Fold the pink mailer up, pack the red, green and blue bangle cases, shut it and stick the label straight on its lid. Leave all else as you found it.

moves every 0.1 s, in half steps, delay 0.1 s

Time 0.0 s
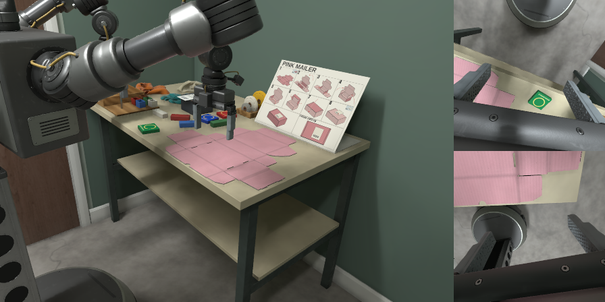C524 R492587475500600500577500437110e500505416 L409574523500600500422500563110e375493573

hold
R500496500 L500496500
R500488500e500488500 L500488500e500488500
R500476500e500476500 L500476500e500476500
R498464499e502462501 L498464499e500464500
R498454499e500456500 L497454501e500456500
R498444499e498448499 L499444502e496446500
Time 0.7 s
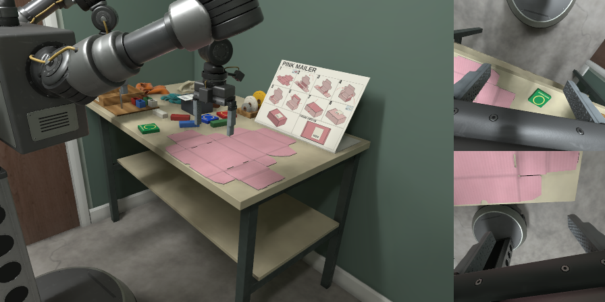C524 R492583475500600500577500437110e500501416 L409570523500600500422500563110e375489573

R500440500e498446499 L500440500e496444500
R499446502e500448500 L500446500e498448499
R499450502e500452500 L498452499e500452500
R500454500e500454500 L500456500e500454500
R500452500e500454500 L500452500e500454500
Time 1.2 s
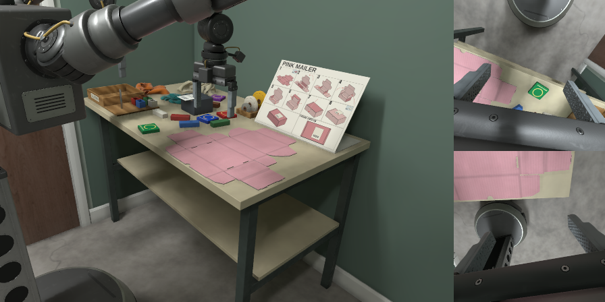C524 R492571475500600500577500437110e500488416 L409558523500600500422500563110e375476573

R500452500e500454500 L500452500e500454500
R500456500e500454500 L500456500e500456500
R500456500e500456500 L500456500e500456500
R500454500e500454500 L500454500e500454500
R499454502e500454500 L500454500e500454500
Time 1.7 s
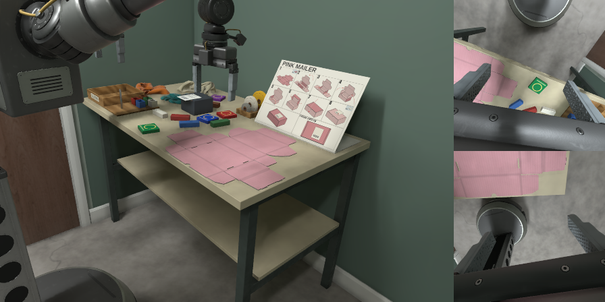C524 R492559475500600500577500437110e500477416 L409546523500600500422500563110e375465573

R498456499e500454500 L498456499e500456500
R498458499e502456501 L498458499e502458501
R500454500e500454500 L498454499e500454500
R500454500e500454500 L500454500e500454500
R500454500e500456500 L500456500e500454500
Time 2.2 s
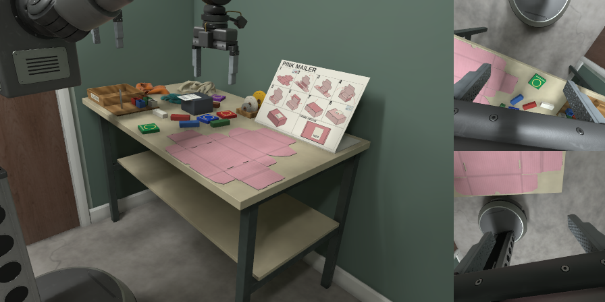C524 R492548475500600500577500437110e500466416 L409535523500600500422500563110e375454573

R500462500e504458502 L499462502e504460502
R499472502e503466504 L499472502e505468503
R499486502e503480504 L500486500e504482502
L500496500
hold
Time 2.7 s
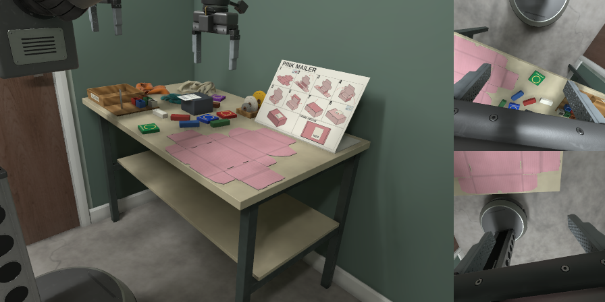C524 R492540475500600500577500437110e500457416 L409527523500600500422500563110e375445573

hold
hold
hold
B500500497
B500500489
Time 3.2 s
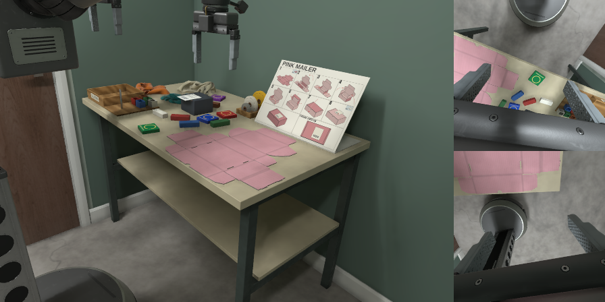C524 R492540475500600500577500437110e500457416 L409527523500600500423500563110e375445573

B500500477
R500500496 B499500466
B499500456
B499500448
R499498497 L500498496 B499500440
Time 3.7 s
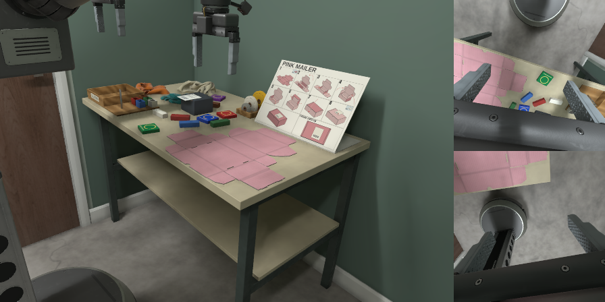C524 R493540463500600500571500430110e495457403 L414527518500600500429500570110e385445571

B498500433
R498498499 L500500500 B498500426
B499500422
B499500417
R499500497 B498500417
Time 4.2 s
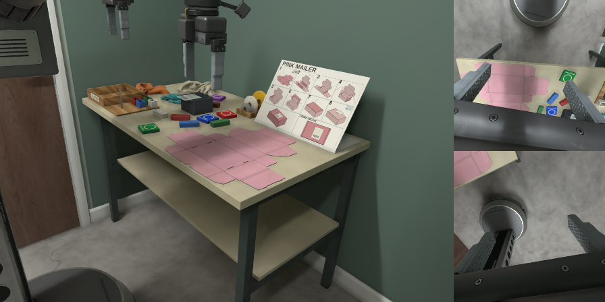C524 R486540424500600500549500413110e475457370 L426527498500600500451500587110e409445559

B498500417
B498500418
L497498501 B498500420
B498500424
B499500430
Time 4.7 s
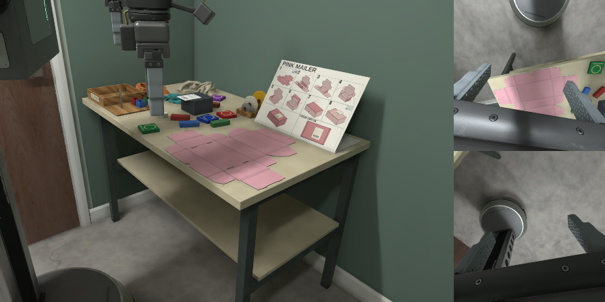C524 R467540386500600500521500402110e440457337 L432527475500600500478500598110e434445538

B499500436
B499500444
R503498504 B499500452
B499500462
B499500472
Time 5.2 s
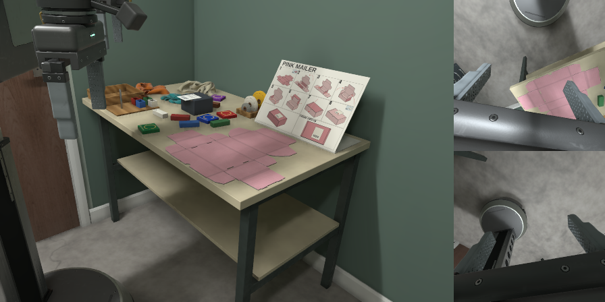C524 R448540364500600500501500400110e409457321 L432527458500600500499500600110e448445518

R501500503 L501500503 B500500483
R503500504 L502500505
B507500499
B519500501
B533500501
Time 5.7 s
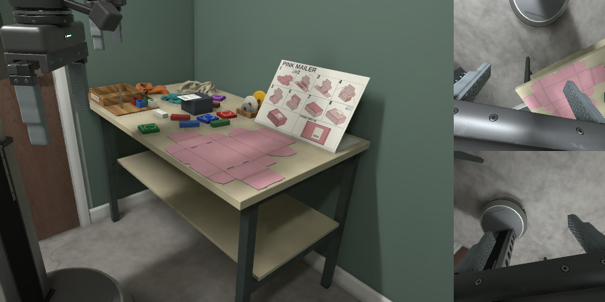C524 R445540360500600500496500400110e402457318 L432526456500600500504500600110e452445513

B544500501
L513504498 B554500500
B561500500
B566500500
B566500500
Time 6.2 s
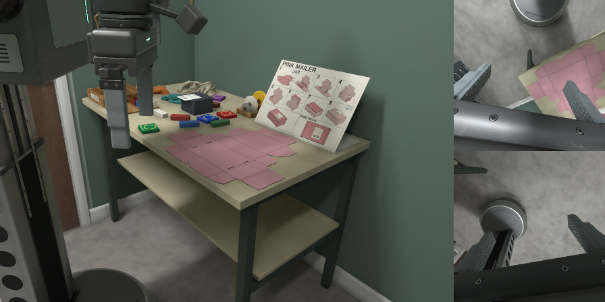C524 R472540359500600500496500400110e426457318 L459527454500600500503500600110e476445512

B566500500
B561500499
B555500499
B545500499
B534500500
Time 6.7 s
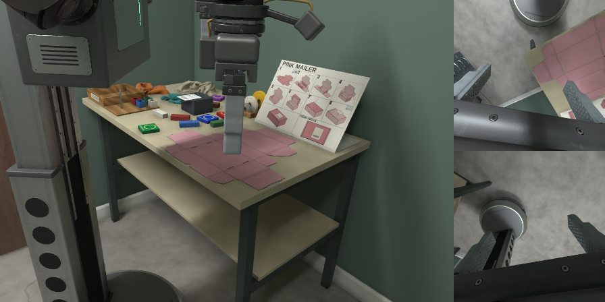C524 R504540358499600500496500400110e458457316 L492527453500600500504500600110e508445511

R492496502 B521500500
hold
hold
hold
hold
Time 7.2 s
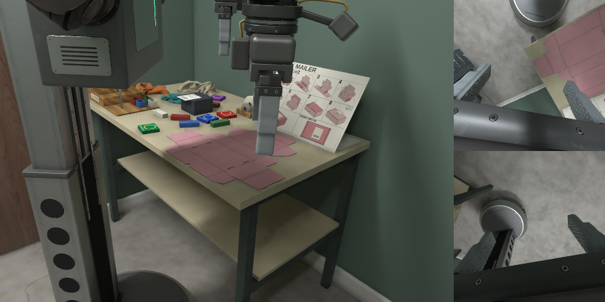C524 R511540358500600500496500400110e468457316 L498527453500600500504500600110e518445510

hold
hold
hold
hold
hold
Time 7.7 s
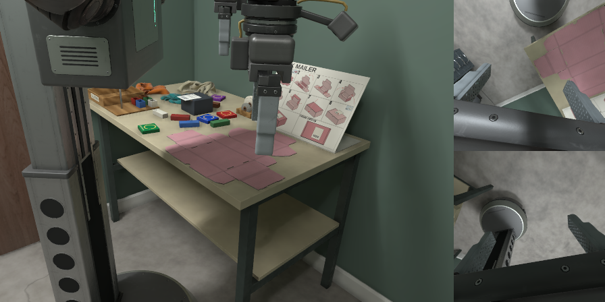C524 R511540358500600500496500400110e468457316 L499527453500600500504500600110e518445510

hold
hold
B500500501
B499500507
B497500518
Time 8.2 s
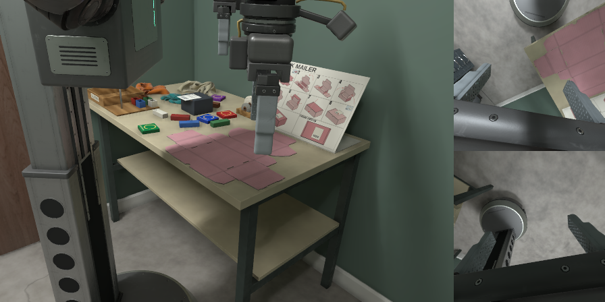C524 R511540358500600500496500400110e468457316 L498527453500600500504500600110e518445510

B494500532
R500498504 B492500545
L499500506 B490500555
R502498505 B489499564
B488499570
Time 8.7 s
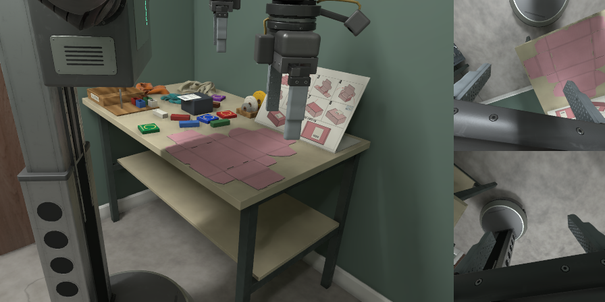C524 R521540372500600500511500401110e483457323 L495527464500600500489500599110e508445522

B486499576
B486499578
L497498501 B486499581
B486499579
B486499577
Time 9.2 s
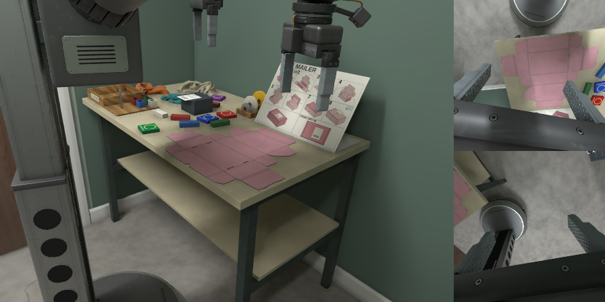C524 R535540404500600500538500407110e511457345 L484527485500600500462500592110e481445543

B487499571
B489499564
B490499555
B492499545
L501500498 B494500532
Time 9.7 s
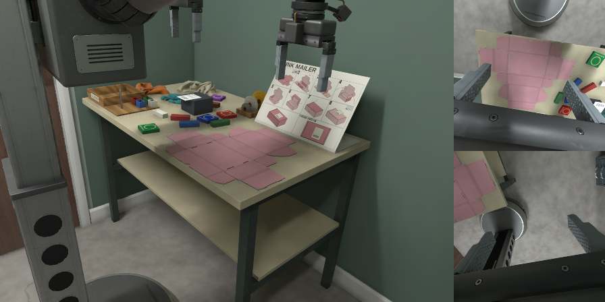C524 R539540432500600500559500419110e531457371 L470527499500600500441500581110e453445556

B497500519
R502502496 L502500496 B499500508
R500502496
hold
hold
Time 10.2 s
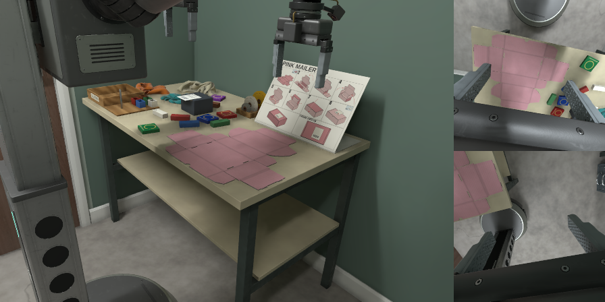C524 R539540437500600500563500422110e535457378 L467527501500600500437500578110e445445558

hold
R499504506500500500460 L498502504500494500470
R498532533500496500460 L497518519501462498500e485482503
R497562564500490500460 L494534536503428499500e476476510
R495582584500488500460 L492544548503406499500e482494520
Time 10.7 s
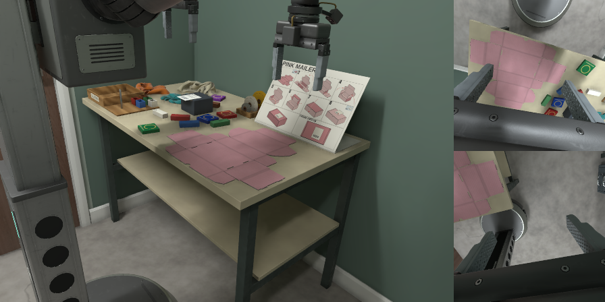C524 R539542439500600500563500422106e536457380 L467528502500600500431500572103e444444558

R495586593500486500460e548540604 L490546552503400499500
R496586591500486500473e544552606 L488546551503400499500
R497584589502486501500e538566605 L490544547503400499500
R496584587503488499500e531568597 L489546544504402500500
R494584586503488499500 L489546544504402500500
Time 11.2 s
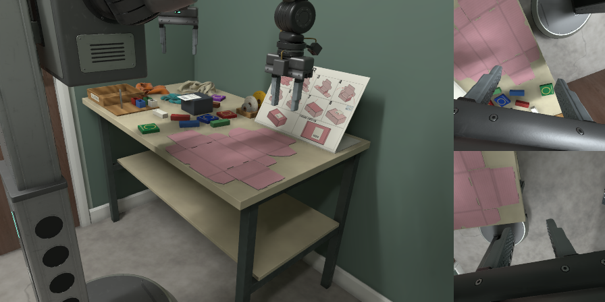C524 R538562460500600499571500430051e546466406 L465539514499600503400499499080e442448565

R493584587501488498500 L489544544504402500500
R495584588501488498500 L488546546504400502500
R494586590500486500500 L488546546503400504500e489518528
R496582582502488501500 L487546548503400504500e485514528
R497554555503492499500 L489544544504400502500e484520533
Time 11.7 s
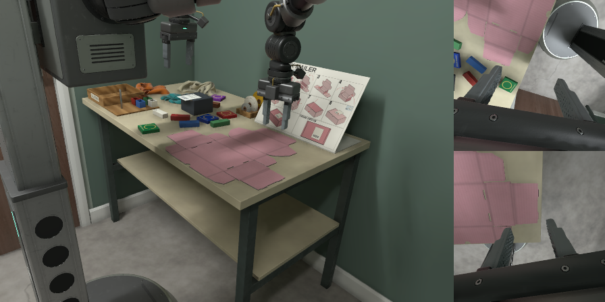C524 R537585483500600499579500439051e549482431 L462551526494600503440499420080e442457573

L489544542504400502500e485544544
L489544542501400503500e479546548
R499498497500500500500 L489546542500400504500
L489546544498400504500
L491546545498402504500
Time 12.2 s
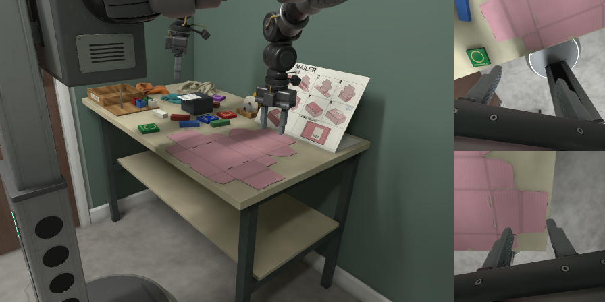C524 R537590488500600500580500441051e549487438 L460561535490600498512499401080e437465583

L491546545498402504500
R500500500 L493546542498402504500e457546545
L491544541499400502500
L493544542499400502500
L493544542497402501500
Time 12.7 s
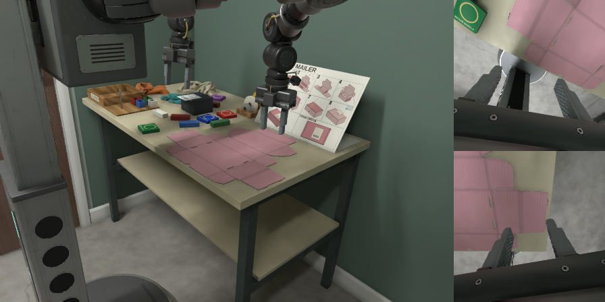C524 R537590488500600500580500441051e549487438 L458574547494599488587499450080e427478595

L494546545497402501500
L493546546496400500500
L495546547496400500500
L496546545496400498500
L495542543498408499500
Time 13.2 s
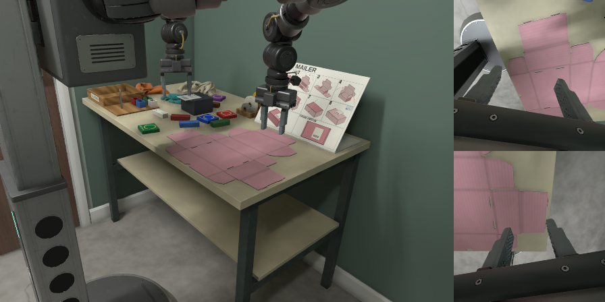C524 R537590488500600500580500441051e549487438 L457585558505599484595500531080e412491605

L496528528500438500500
L498512512500472500500
L502500501
hold
hold
